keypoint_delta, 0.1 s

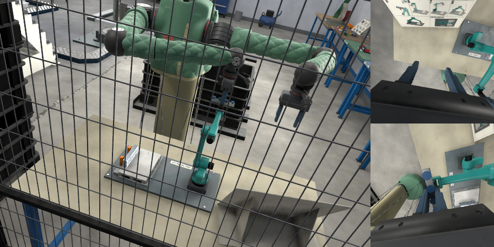R 277 576 1141, 0 100 0, -26 0 -97, 15. L 504 526 944, -1 100 0, -96 -1 27, 66. Base. Camera 929, 9 54 84, 99 -17 0

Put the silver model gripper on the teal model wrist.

R499510499497501486504500515 L500500500 B500500500
